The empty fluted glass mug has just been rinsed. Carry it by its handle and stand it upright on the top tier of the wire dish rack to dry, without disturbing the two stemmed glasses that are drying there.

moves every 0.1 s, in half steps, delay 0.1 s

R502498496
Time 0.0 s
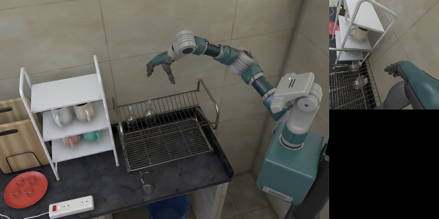C544 R488707505500600499413501549096t515488623i521606624m504606625r487607622l472604602e577699521

R502496496
R502488496e500490500
R500476496e500478500
R500464496e500468500
R502456496e498462500
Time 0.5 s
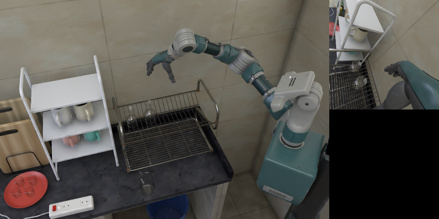C544 R488704505500600499413501549096t515488623i521606624m504606625r487607622l472604602e577696520

R502446496e498454498
R502448498e498454498
R502454496e500458500
R502458496e500460500
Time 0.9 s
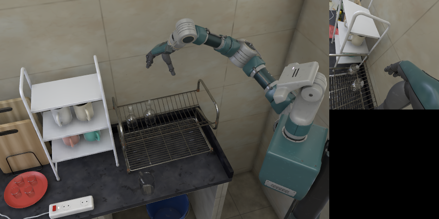C544 R488694505500600499413501549096t515488623i521606624m504606625r487607622l472604602e577687520

R500460496e500462500
R500462498e500464502
R502456496e498460500
R502456496e500460500
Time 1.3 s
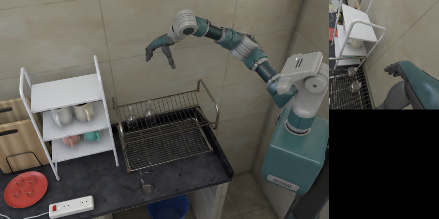C544 R488686505500600499413501549096t515488623i521606624m504606625r487607622l472604602e576678520

R502460496e500462500
R502462496e500464502
R502458496e500462502
R502454496e500458500
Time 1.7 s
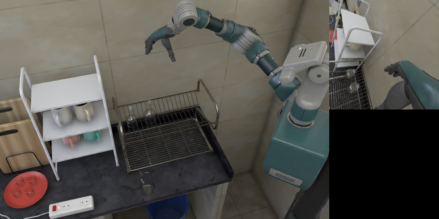C544 R488677505500600499413501549096t515488623i521606624m504606625r487607622l472604602e577670520

R502458496e500460500
R500462496e500462500
R500462496e498464500
R502460496e500462500
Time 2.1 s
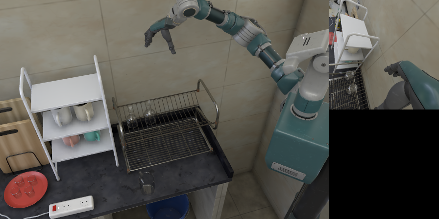C544 R488669505500600499413501549096t515488623i521606624m504606625r487607622l472604602e577661520

R502462496e500464502
R502462496e500464502
R502464496e500466504
R502474496e502472504
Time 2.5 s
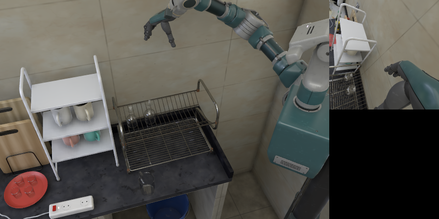C544 R488660505500600499413501549096t515488623i521606624m504606625r487607622l472604602e577653520

R502486496
hold
hold
hold
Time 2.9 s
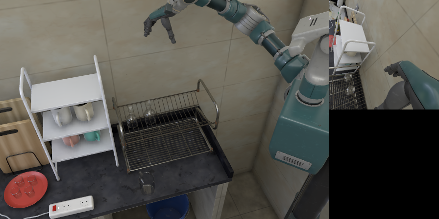C544 R488657505500600499413501549096t515488623i521606624m504606625r487607622l472604602e577649521

hold
hold
Ri499500500m500491500r500498500
Ri497500500m500470494r500475500l501490505
Ri495500500m501447474r501445484l504460505
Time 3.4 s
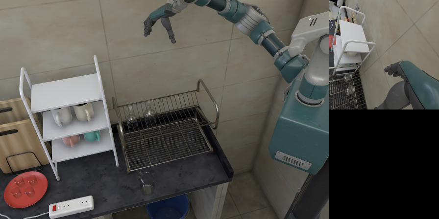C544 R488657505500600499413501549096t515488623i521606624m504601625r487605622l472604602e577649520

Ri495500500m502450453r502441459l507438483
Rm502471457r502462446l506448456
Rr501488462l503476456
Rr501499484l500498474
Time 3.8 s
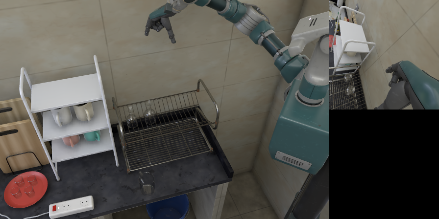C544 R488657505500600499413501549072t515488623i515605624m506545578r489540575l479538576e577649520

Rm500499498l500501494
Rr500500499l501500498
R499502494t500502501i500492502r500500499l501500498
R496518478502496500500t500507502i500487502
R492540459504490498500t500512501i500484501
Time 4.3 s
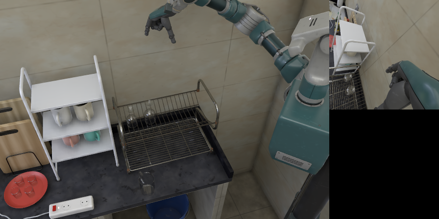C544 R488657505500600499413501549070t515488623i515604624m506544574r490540567l479538561e577649520

R488562439506484497500t500513501i500488500
R485576427506480497500t500510500i500490500
R482586419506478497500i500495500
R482590415506478497500t500503498i500495500e475536492
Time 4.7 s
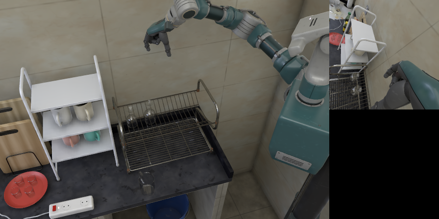C544 R486669494502600503408500540046t515503626i515586626m506543574r490540566l479539560e574655520

R482594415506478497500t500508500i500497500
R482594415506476499500t500502500i500496500
R480598419506476499500t501516499i502482497m500500498r500500498l500501498
R479600422506476499500t500502500i500499500m500500501r500501500l500500499
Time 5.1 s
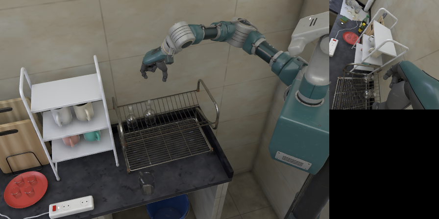C544 R482689477502600507403500525038t515509625i515581626m506543574r490540566l479539560e568663518

R479602426508478499500t500503500m500500501r500500501e468544477
R479604430508478499500i499510501m500500501r500500501l500500501
R478606434506476499500
R476610438506476499500i500501500
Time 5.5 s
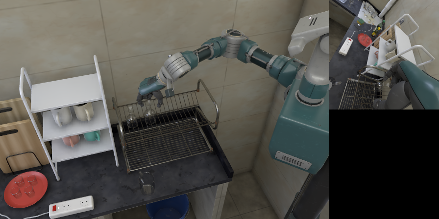C544 R478707464502599512401500510032t515513625i515578625m506543575r490540566l479539559e560672512

R475610446506478501500e473554466
R475612450506478501500e479552470
R476614456506476501500e481554468
R474618462508476501500e482558463
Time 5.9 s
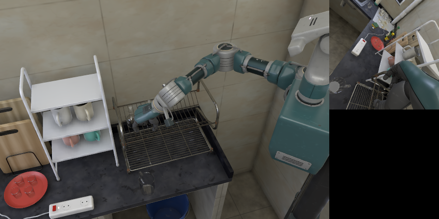C544 R472733451499598517400501491033t515514625i515580625m506543574r490540566l479539560e555684506

R473618470506478503500e486560463
R472620477504482504500e488558461
R470620485502488502500
R471618493502496502500
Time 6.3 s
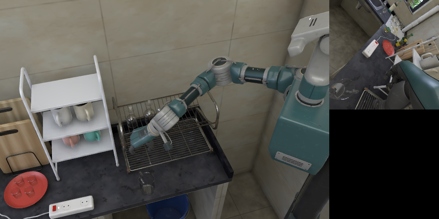C544 R467759444495598521403501475033t515514625i515580625m506543574r490540566l479539560e552696498

R474608500
R476594504
R481572508
R487554507
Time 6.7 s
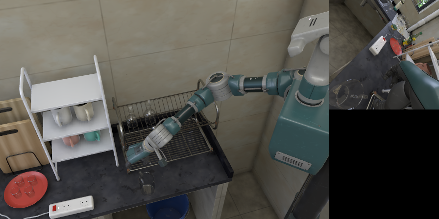C544 R461781444495597522404501473033t515514625i515580625m506543574r490540566l479539560e550708488

R492528505
hold
hold
R502498498
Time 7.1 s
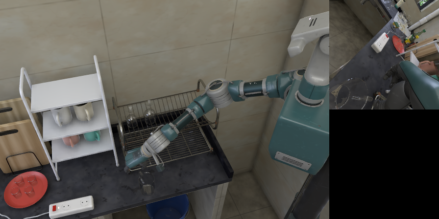C544 R459789445494597522404500474033t515514625i515580625m506543574r490540566l479539560e550711484

hold
hold
hold
R504498496
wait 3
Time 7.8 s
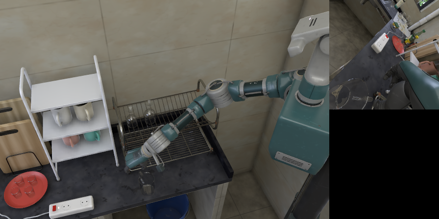C544 R459789445494597522404500474033t515514625i515580625m506543574r490540566l479539560e550711484

R508512503t500505500i500495500e500500502
R517524510
R521532514498500500500t500505500i500495500
R521536512496500498500t500505500i500495500
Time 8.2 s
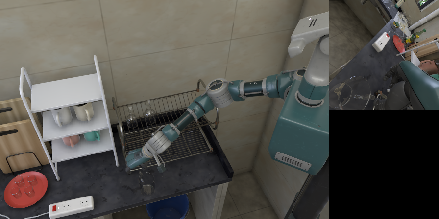C544 R460791446494597522404500474028t515517625i515577626m506543574r490540566l479539560e551712485

R516540504492498499500t500505500i500495500
R510540501490498497500t500504500i500495500
R506536497490498497500t500505500i500495500
R502526496492500499500t500505500i500495500
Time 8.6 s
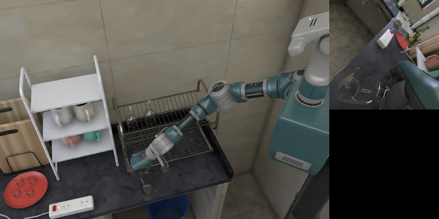C544 R464800447495598517404500473020t515522625i515571626m506543574r490540566l479539560e554716485

R503514494t500505500i500495500
Rt500506500i500494500
R502498498t500505500i500494500
Rt500505500i500494500
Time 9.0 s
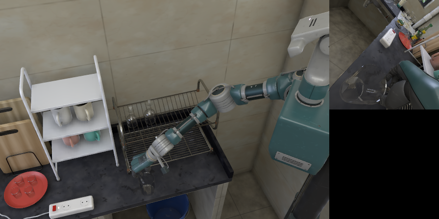C544 R464803447496599513404500473011t515528625i516565626m506543574r490540566l479539560e554718484

Rt500506500i500494500
Rt500506500i501494500
Rt500506500i501494500
Rt500506500i500495500
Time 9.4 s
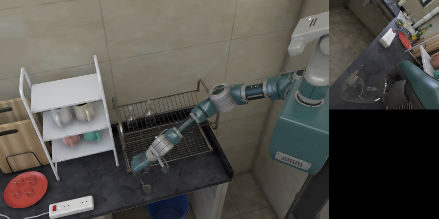C544 R464803447496599513404500473003t515533625i516559626m506543574r490540566l479539560e554718484

Rt500507499i500499499
Rt501503499i501496499
Rt502515494i503483494m500500498r500500498l500500498
Rt503521491i504476490m500500497r500500497l501500497
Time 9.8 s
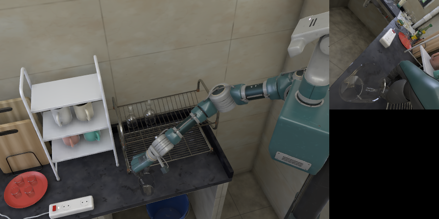C544 R464803447496599513404500473000t515540625i516554626m506543574r490540566l479539560e554718484

Rm500500497r500500497
Ri504480491m500500497r500500497l501501497
Rt503521491i503481491m500500497r500500497
Rm500500497r500500497l500500498
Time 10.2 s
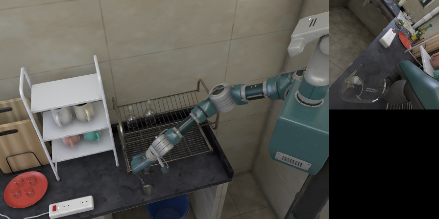C544 R464803447496599513404500473000t514541624i517550625m506543570r490540562l479540556e554718484

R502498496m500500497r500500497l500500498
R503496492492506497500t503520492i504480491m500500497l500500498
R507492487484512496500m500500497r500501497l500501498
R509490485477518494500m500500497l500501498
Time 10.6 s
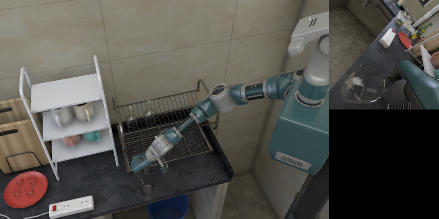C544 R464803446498600509403500476000t514541624i517551625m506544566r490540559l479540553e554718484

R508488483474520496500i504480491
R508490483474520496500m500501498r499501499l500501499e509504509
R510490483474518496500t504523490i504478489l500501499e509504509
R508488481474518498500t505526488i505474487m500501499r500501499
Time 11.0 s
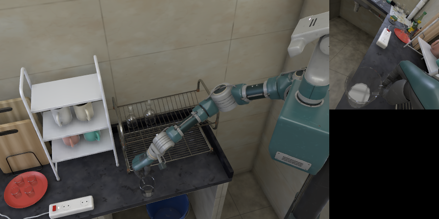C544 R466801443501600494401500488000t513541624i517550625m506544564r490541557l478541552e556719486

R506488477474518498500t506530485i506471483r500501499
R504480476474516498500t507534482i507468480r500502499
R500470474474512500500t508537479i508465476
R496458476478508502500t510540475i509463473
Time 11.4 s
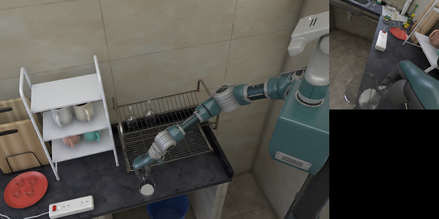C544 R467798437500596472400500501000t511542623i517548624m506545563r490543556l478542551e559722488

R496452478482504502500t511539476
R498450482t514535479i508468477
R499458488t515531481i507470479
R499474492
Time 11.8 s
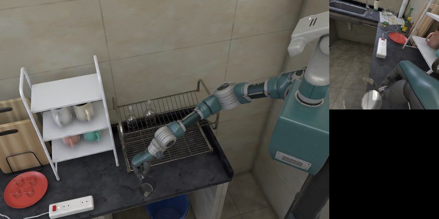C544 R466788433498593463400500504000t507549620i518543622m506545563r490543556l478542551e561721490

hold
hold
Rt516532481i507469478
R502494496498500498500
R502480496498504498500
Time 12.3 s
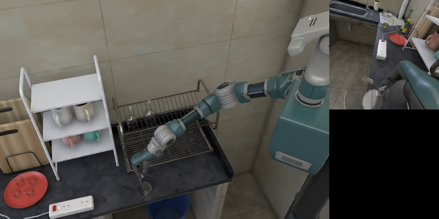C544 R465786433498593463400500504000t507548620i518544623m506545563r490543556l478542551e560720491

R502460498498510498500e497486512
R504440500498514496500t517532480e498480518
R502426500496518496500e498478518
R502412498494522497500e498478518
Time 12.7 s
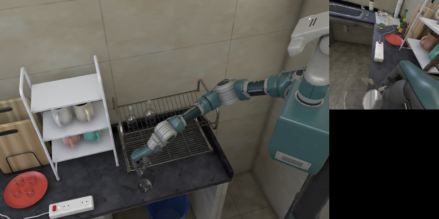C544 R465777433497592461401502512000t507548620i518543623m506545563r490543556l478542551e560718493

R504400500493526495500e496474518
R506392503493526495500t518533480i507470478e492468519
R509392507493526495500e494466519
R512396517494528497500e496466522
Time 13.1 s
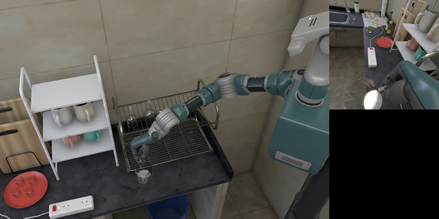C544 R466757434492590458405506529000t507548620i518543622m506545563r490543556l478542551e560713498

R517398527492528497500e502468526
R526406540492528497500t519533479i507471479e511468533
R533416553492526497500e522470540
R541436568492526497500e537478549
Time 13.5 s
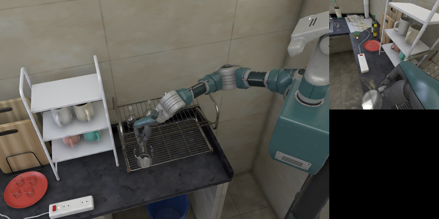C544 R469736441485588455413510548000t508548620i518543622m506545563r490543556l478542551e561706504

R544452580492526497500e549486552
R548474588492528499500e561496550
R551490590492528499500t520533479i507471480e569502550
R553498591492528499500e575504547
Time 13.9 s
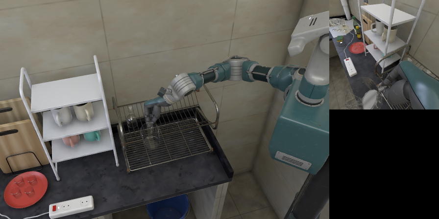C544 R478728459477586454424514564000t508548620i518543622m506545563r490543556l478542551e571703514

R551498592492526501500e578502543
R551500592492526501500e580498539
R551500590492528501500t520534478e580496535
R553500589492528501500e581494530
